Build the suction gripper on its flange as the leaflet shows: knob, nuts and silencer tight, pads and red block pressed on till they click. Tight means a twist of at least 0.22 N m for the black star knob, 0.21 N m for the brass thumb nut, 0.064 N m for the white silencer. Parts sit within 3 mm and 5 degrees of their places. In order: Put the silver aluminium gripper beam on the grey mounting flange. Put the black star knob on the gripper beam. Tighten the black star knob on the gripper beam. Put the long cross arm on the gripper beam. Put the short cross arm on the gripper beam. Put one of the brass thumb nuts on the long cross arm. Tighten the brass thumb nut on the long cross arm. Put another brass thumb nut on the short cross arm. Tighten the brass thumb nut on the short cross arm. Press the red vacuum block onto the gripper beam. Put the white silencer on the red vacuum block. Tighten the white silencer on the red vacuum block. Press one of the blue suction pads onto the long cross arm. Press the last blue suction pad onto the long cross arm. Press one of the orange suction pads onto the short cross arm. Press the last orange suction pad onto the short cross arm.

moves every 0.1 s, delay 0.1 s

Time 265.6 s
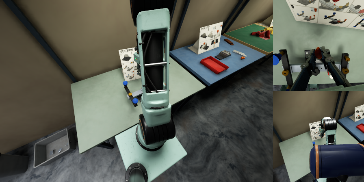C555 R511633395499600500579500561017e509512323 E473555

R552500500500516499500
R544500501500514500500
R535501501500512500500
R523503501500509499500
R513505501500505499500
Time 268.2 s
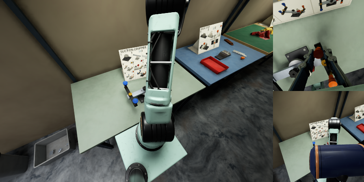C555 R540639395500600500595500533027e518516329 E473555

R500511500
R500512500
R500513500
R500513500
hold
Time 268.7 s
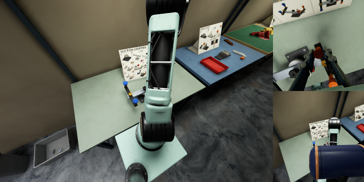C555 R541640396500600501595500533027e518516330 E473555

hold
R500509500
R500505500
R500501500
R500498500
R500497500
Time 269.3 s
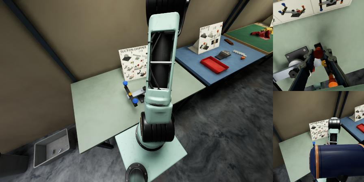C555 R540640395500600500595500533027e518516329 E473555

hold
hold
R500497500500500500517
hold
hold
hold
